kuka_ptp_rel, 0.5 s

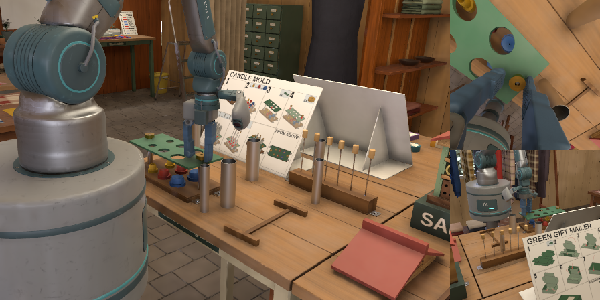R joints -37 37 124 0 19 167, 379 267 116, 0 0 -100, 77 -64 0, 38. Torso joints 283. Base. Camera 60 -791 522, 31 89 -33, 95 -32 3

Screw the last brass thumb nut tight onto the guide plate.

PTP_REL {A1 -0.20, A2 0.75, A3 -1.83, A4 0.12, A5 1.17, A6 -31.77}
GRIP(39.8)
